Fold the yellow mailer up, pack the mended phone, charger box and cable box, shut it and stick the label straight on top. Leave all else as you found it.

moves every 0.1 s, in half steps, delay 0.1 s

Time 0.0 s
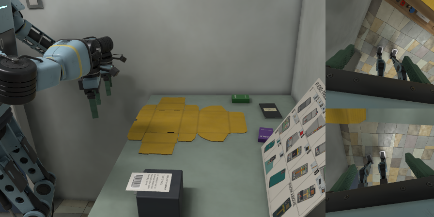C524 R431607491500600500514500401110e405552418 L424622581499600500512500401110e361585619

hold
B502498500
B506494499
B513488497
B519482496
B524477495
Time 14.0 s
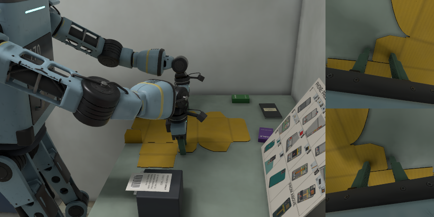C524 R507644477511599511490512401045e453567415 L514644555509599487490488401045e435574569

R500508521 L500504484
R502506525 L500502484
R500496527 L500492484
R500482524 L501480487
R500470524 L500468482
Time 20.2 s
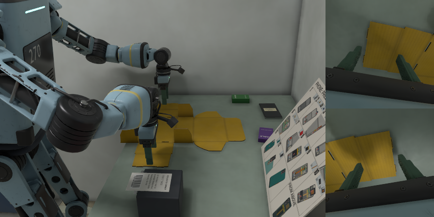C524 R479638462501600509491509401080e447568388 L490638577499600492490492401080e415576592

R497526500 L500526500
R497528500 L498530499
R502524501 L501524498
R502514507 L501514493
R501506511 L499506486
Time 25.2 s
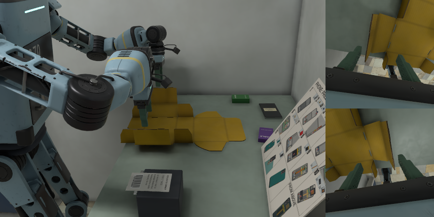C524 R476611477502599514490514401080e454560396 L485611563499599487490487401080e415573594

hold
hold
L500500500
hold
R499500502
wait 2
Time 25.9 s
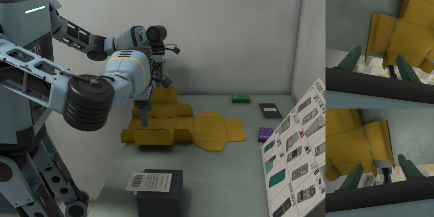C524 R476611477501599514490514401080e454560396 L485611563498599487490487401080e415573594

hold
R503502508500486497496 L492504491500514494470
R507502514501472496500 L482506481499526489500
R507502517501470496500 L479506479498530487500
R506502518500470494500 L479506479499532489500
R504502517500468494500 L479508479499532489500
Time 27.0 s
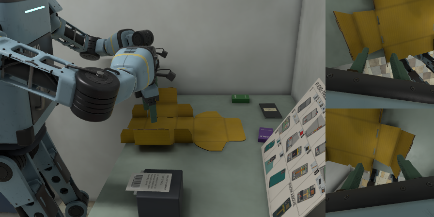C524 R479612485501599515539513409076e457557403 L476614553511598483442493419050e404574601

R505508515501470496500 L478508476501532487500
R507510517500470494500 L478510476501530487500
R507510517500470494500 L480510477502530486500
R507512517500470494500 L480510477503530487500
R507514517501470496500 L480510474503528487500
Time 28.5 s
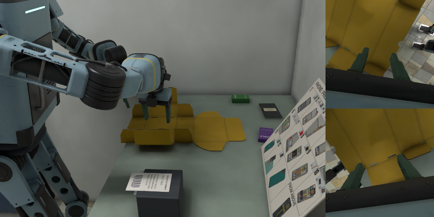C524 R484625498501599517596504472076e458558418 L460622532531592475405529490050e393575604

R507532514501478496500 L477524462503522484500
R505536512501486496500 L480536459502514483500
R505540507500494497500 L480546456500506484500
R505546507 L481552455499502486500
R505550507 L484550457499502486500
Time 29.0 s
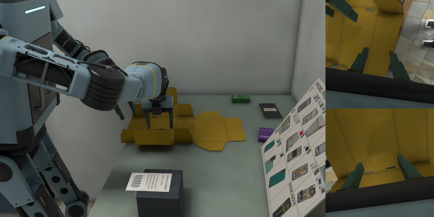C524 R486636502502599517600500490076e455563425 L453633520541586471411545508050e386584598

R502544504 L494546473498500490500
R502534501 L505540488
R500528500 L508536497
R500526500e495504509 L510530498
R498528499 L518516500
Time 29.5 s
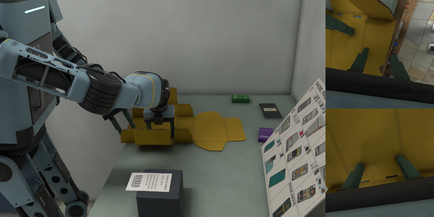C524 R487644503502598517600500490076e453566428 L453643514546584470414550508050e384588594

L526502501
R498528499 L521484500496502505500
L513470501491506511500
L514466502487508515500
L521468503486508519500
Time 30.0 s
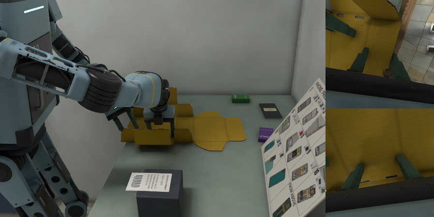C524 R487644503502599517600500490076e453565429 L456643514542584466412547508050e388587594

L530470502485506524500
L536472502483506525500
R498528499500498500500 L538478502486504522500
L538486502490502518500
L531492501493500515500
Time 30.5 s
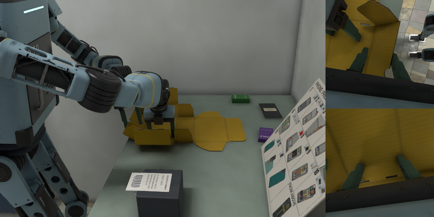C524 R487644503502599517599500490076e453565429 L461636513517586451403524509051e401580596

L528494501494500516500
L526496501493500518500
L523496501491500519500
L520498501493500520500
L521498500494500519500
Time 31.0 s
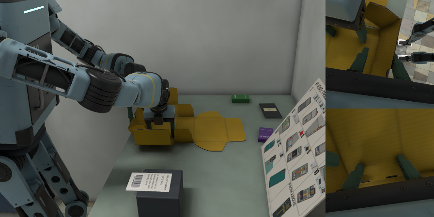C524 R487644503502599517599500490076e453565429 L465635513502584445401509509050e406580594

L517498502
L511498502499498504500
hold
hold
L506500502501500498460
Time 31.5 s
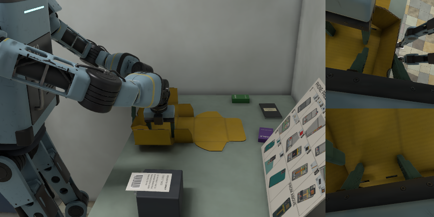C524 R487644503502599517599500490076e453565429 L467634513494582443400500509050e409580591

L506500502501500498460
L506500502500500500460
L506502502500500500473
hold
hold
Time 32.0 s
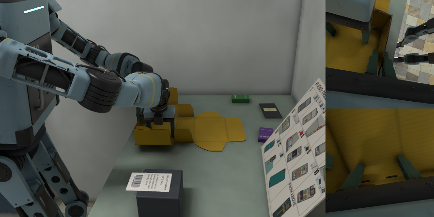C524 R487644503502599517599500490076e453565429 L467634513495582443400500509011e410580591

hold
hold
hold
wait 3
L506502505
L508504507
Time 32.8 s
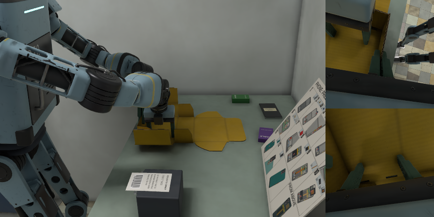C524 R487644503502599517599500490076e453565429 L467634513495582443401501510003e410580591

hold
L506504505
hold
R500526497
R522504496498500496500 L506506505
R553474493495502490500 L508508507
R590466485492502485500 L505512507
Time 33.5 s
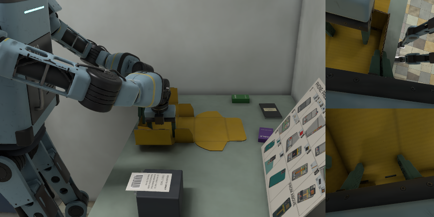C524 R490643502504599516599498489076e453565429 L468634513495582443400501510003e410580591

R602478480492500485500 L503514505
R573498452 L500518503
R533504425498500499500 L500520503
R501506438 L500522503
R484504476e509498460
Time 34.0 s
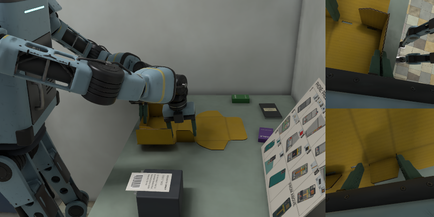C524 R508639490512599511599490489076e455560429 L469634514495582443400501509003e410580591

R477496502500502497500
R479484506498502493500
R482478503
R482476503
R479478503
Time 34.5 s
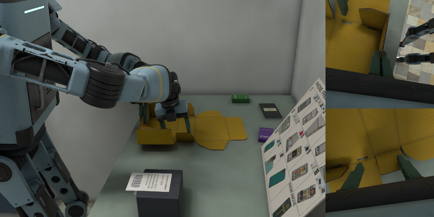C524 R501634490515598511598486488076e458558419 L469634513495582443400501510003e410580591

R475480505499500504500
R472482505501500508500
R469482505502498513500
R468484504503498518500
R466488505502496523500
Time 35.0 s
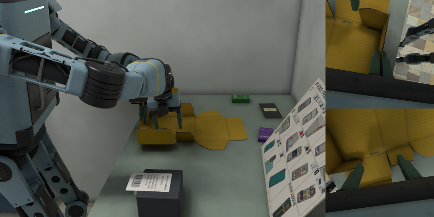C524 R493628490506599512599495489076e458557416 L469634513495582443400501509003e410580591

R466492505502496523500
R468494507503498518500
R469502505
R472508505499500502500
R480516504498500493500
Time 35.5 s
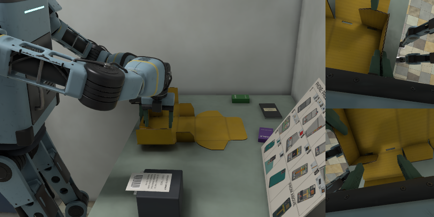C524 R483627492494599513599507491076e458558415 L469634513495582443400501509003e410580591

R489518504498502487500e500502494
R494516500498502490500e501500496
R496520502e498504499
R496520502498500499500
hold
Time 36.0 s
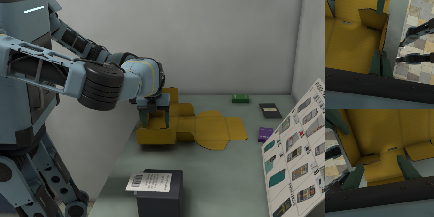C524 R482627492500599513599501490075e458557414 L469634513495582443400501509003e410580591

R496518502498500499513
R497496500498498499500
R500472500 L500522503502500501500
R537464487498498493500
R576480471498500490500
R594496462499502489500
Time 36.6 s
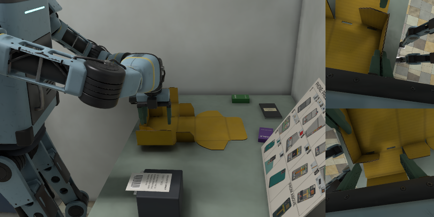C524 R487622490503599512600498491088e460554412 L469634513495582442400501510003e410580591

R597500462499502489500
R595508464499500489500
R591518468499502489500
R576536479499502489500
R559552493499500492500
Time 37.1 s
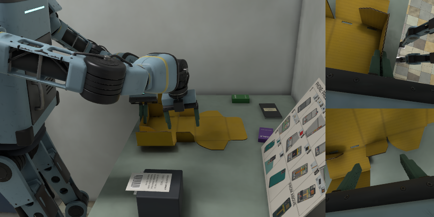C524 R510624481512599511599489490088e460553414 L469634513495582443400501510003e410580591

R532556518
R506550539
R488536548500500500500
R479524543500500503500
R471514528500500506500e497500516
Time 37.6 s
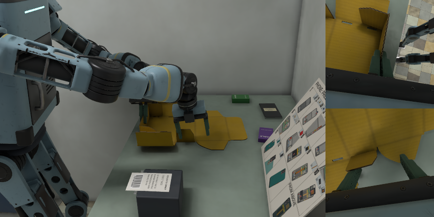C524 R516636487515598511599486490088e456559430 L469634513495582443400501510003e410580591

R463510515499500507500e501500490
R473506506e502504486
R489506501500500503500
hold
R502502501
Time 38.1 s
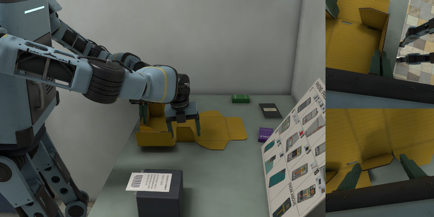C524 R510637490512599511599489490088e457559428 L469634513495582443400501510003e410580591

hold
hold
R504504501
hold
hold
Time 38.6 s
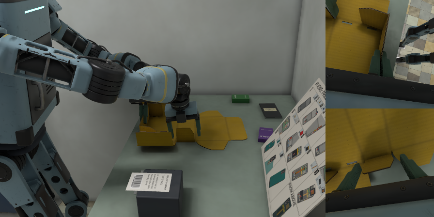C524 R510637490511599511599490490088e456559429 L469634513495582443400501510003e410580591

R500510503500500500488
R497514503
R489510504
R483502504
R482492503500500497500
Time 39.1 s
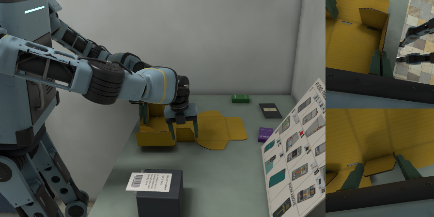C524 R508639491512599511599489490077e456560428 L469634513495582443400501510003e410580591

R479484503500500494500
R475480505
R471478506
R468478507
R465480507501498508500
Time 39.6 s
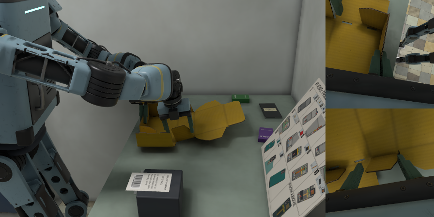C524 R503633491516598511598485490078e458557420 L469634513495582442400501510003e410580591

R462484507501498514500
R458486509501498517500
R457490507501498520500
R456494504502496525500
R456498504502496525500e500500503
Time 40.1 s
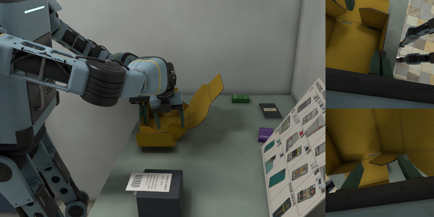C524 R495627492508599512599493490077e458556418 L469634513495582442400501510003e410580591

R458504506502496523500e500502503
R461510506
R465518504499500504500
R477526502498502496500
R489528501498502490500
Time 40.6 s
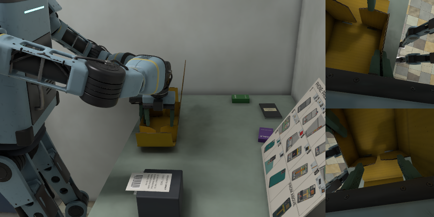C524 R486626493496599513600505492077e458557416 L469634513495582442400501510003e410580591

R493526499
hold
hold
R496522499 L504502501500500500500
hold
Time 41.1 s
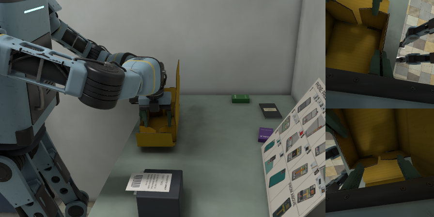C524 R484627493502599513600499491076e458557415 L469634513495582442400501510003e410580591

hold
hold
L502500501500500500500
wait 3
L502500501500500500540
L502502501500500500540
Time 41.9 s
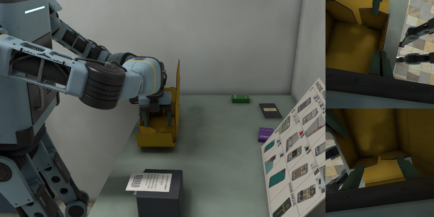C524 R484627493502599513600499491076e458557415 L469634513495582443400500510003e410580591

L502502501500500500540
L500504500500500500537
hold
L500502500
L500498503
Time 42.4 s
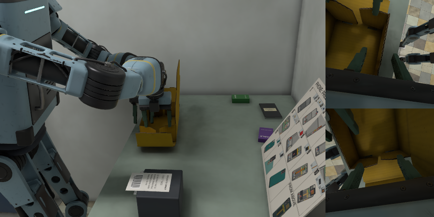C524 R484627493502599513600499491076e458557415 L469634514495582443400501510058e410580591

L500478524502500501500
L502456547
L505442555
L506440551502496501500
L513452549506488502500
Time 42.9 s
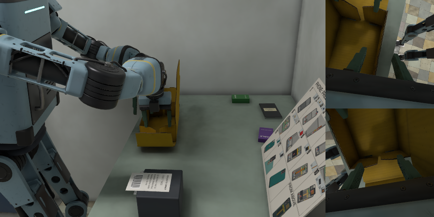C524 R484627493502599513600499491076e458557415 L469624523495582443400501509058e408573599

L520468550512480505500
L522482548515474505500
L524490545517472504500
L526494544519472503500
L524494545519472503500
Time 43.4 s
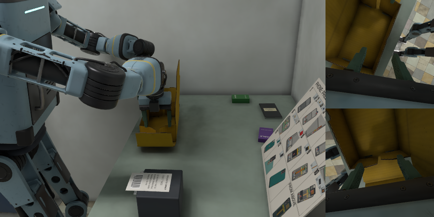C524 R484627493502599513600499491076e458557415 L474617535503588453401497490058e408568603

L523492544517472504500
L523492544517470504500
L523494544517470504500
L523492544517472504500
L523492544519472503500
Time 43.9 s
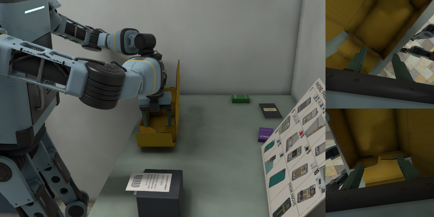C524 R484627493502599513600499491076e458557415 L481614548510595472409498460058e410564605

L523492544519472503500
L520492544517472504500
L519494543515472505500
L517496541513470503500
L518496540511470502500
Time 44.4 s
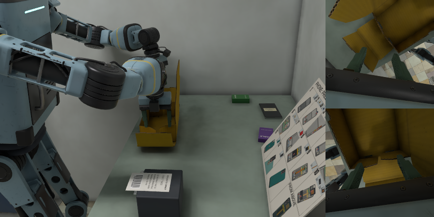C524 R484627493502599513600499491076e458557415 L486612561512599491423503436058e413562604

L519498543510470501500
L516500543508468499500
L516502543507466498500
L516502543505466497500
L514502542503466497500
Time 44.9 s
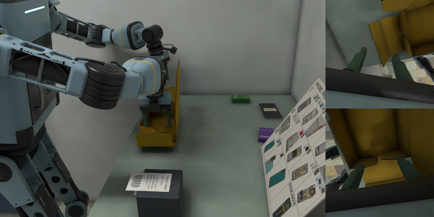C524 R484627493502599513600499491076e458557415 L490611572513599503446509416058e414561604

L513504540501466496500
L513504540501466496500
L513504540503468497500
L514510542503466497500
L514518539502466494500
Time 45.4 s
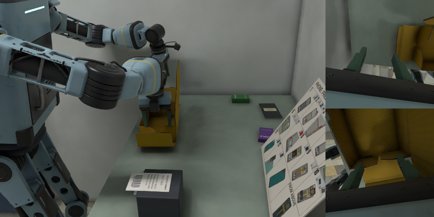C524 R484627493502599513600499491076e458557415 L493612583514599509476513404058e413561604

L510536528501476496500
L507552514501488498500
L502562486
L497562460e504524483
L496550444500500500500
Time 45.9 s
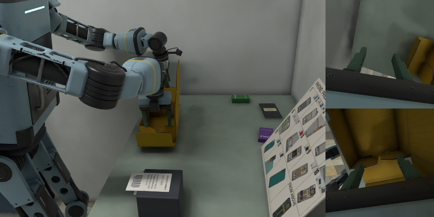C524 R484627493502599513600500491076e458557415 L495623587515598513492514401058e413565602

L496532441
L496506438493500496500
L496482438485500495500
L497472436477502493500
L498476432470502492500
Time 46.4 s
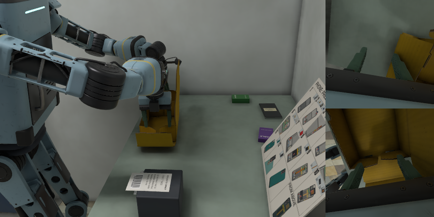C524 R484627493501599513600500491076e458557415 L493627571517598508493509401057e414570598

L501486435467500490500
L503494436469498487500
L504506440474498488500
L504516443478498489500
L505518446486498485500
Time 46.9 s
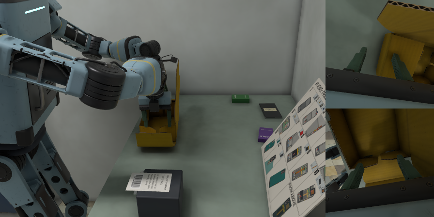C524 R484627493501599513600500491076e458557415 L493624553527594482492483402058e409574598

L503516447496498483500
L503524466509496481500
L505538488520496480500
L507542504527498481500
L505538512527500484500
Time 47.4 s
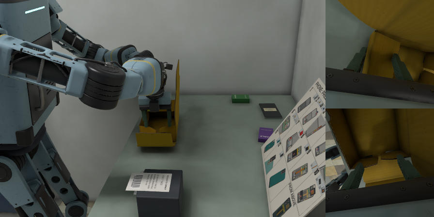C524 R484627493501599513600500491076e458557415 L494631543544589486492489401058e406582593

L506538521518500492500e494506498
L503542530508498497500e495500503
L504526522e495500503
hold
L502504504502500501500
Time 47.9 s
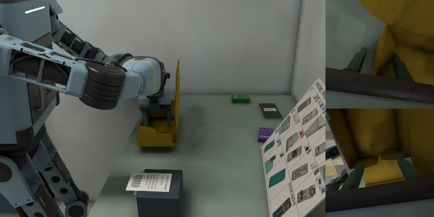C524 R484627493501599513600500491076e458557415 L495639547550586496492500400058e404582593

hold
R497522497499500502495 L500504503502500501460
L502506504502500501460
L502508507502500501460
L504506511500500500470
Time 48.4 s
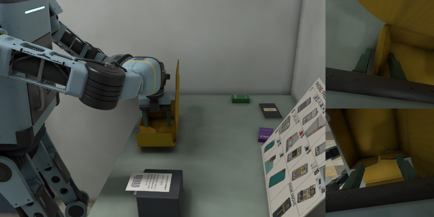C524 R484627493502599513600500491073e458557415 L495640546550587495492499400025e404583592

L504508514
hold
L503506505503498500500
hold
L502506504502500501497
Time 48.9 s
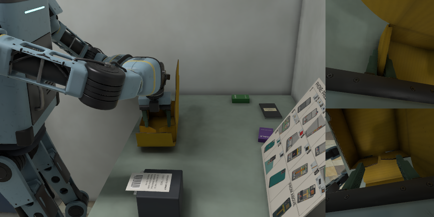C524 R484627493502599513600500491072e458557415 L495640548550587496492500400011e404583593

hold
L503504503
hold
L503510503
L503516503
